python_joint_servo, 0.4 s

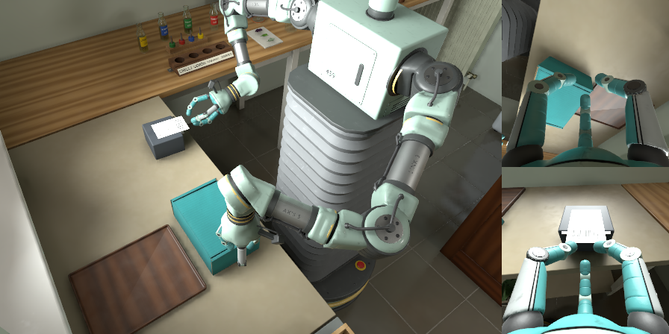R joints 20 77 -93 124 -33 -83 -89, 363 -403 82, 93 -9 -34, -25 -84 -47, 30, tips 0 -23 147, 20 12 147, -20 11 146. L joints 68 30 -67 90 115 -126 -21, 539 172 170, 0 1 -100, 50 87 1, 35, tips 0 26 147, 22 -13 147, -22 -13 146. Torso joints 448. Base. Camera 789 549 989, -39 -54 -75, -83 56 2
right.servo_j([0.350, 1.338, -1.615, 2.163, -0.580, -1.447, -1.552])
right.gripper.move(0.030)
right.move_thumb(0.000, -0.023, 0.147)
right.move_index(0.020, 0.012, 0.147)
right.move_middle(-0.020, 0.011, 0.146)
left.servo_j([1.196, 0.531, -1.168, 1.576, 2.016, -2.207, -0.369])
left.gripper.move(0.035)
left.move_thumb(0.000, 0.026, 0.147)
left.move_index(0.022, -0.013, 0.147)
left.move_middle(-0.022, -0.013, 0.146)
torso.move(0.448)
base.move(0.000, 0.000, 0.000)

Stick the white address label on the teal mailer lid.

right.servo_j([0.364, 1.337, -1.609, 2.157, -0.571, -1.427, -1.562])
right.gripper.move(0.031)
right.move_index(0.020, 0.011, 0.147)
left.servo_j([1.194, 0.532, -1.166, 1.573, 2.014, -2.206, -0.374])
